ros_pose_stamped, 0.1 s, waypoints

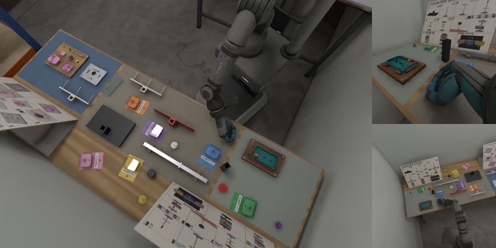R 420 275 812, -36 62 -69, 87 50 0, 1, tips 15 28 90, 16 47 92, 6 36 56. Base. Camera 704 330 1640, -19 -26 -95, -76 65 -2
pose: {position: {x: 0.4203, y: 0.2752, z: 0.8123}, orientation: {x: -0.460, y: -0.797, z: -0.194, w: 0.340}}
gripper: {position: 0.0013}
thumb: {thumb_x: 0.0147, thumb_y: 0.0280, thumb_z: 0.0905}
index: {index_x: 0.0159, index_y: 0.0473, index_z: 0.0916}
middle: {middle_x: 0.0056, middle_y: 0.0365, middle_z: 0.0561}
base: {forward: 0.0000, left: 0.0000, turn_left: 0.000}

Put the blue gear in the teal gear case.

pose: {position: {x: 0.4197, y: 0.2777, z: 0.8637}, orientation: {x: -0.464, y: -0.797, z: -0.192, w: 0.336}}
gripper: {position: 0.0000}
thumb: {thumb_x: 0.0148, thumb_y: 0.0304, thumb_z: 0.0888}
index: {index_x: 0.0164, index_y: 0.0442, index_z: 0.0898}
middle: {middle_x: 0.0056, middle_y: 0.0365, middle_z: 0.0560}
base: {forward: -0.0007, left: 0.0006, turn_left: 0.000}
